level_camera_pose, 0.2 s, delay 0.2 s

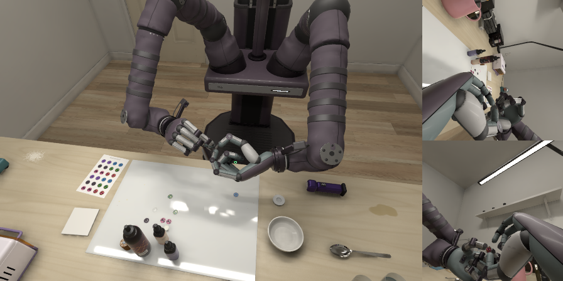R -8 434 379, 84 26 -49, -6 -84 -54, 11, tips 16 23 121, 16 62 123, 6 35 80, -9 32 70, -22 32 62. L -11 433 380, -83 -26 49, 55 -47 69, 0, tips 17 -29 121, 17 -53 123, 7 -35 76, -9 -32 67, -22 -32 60. Camera 1338, -3 73 68, 100 4 0
R498608345584526451494416446011t500500500i500500500m500500500r500500500l500500500 L497608345417474549555453569000t500500500i500500500m500500500r500500500l500500500

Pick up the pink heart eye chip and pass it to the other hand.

R500609344583526451494416446011i499499500 Li500501500
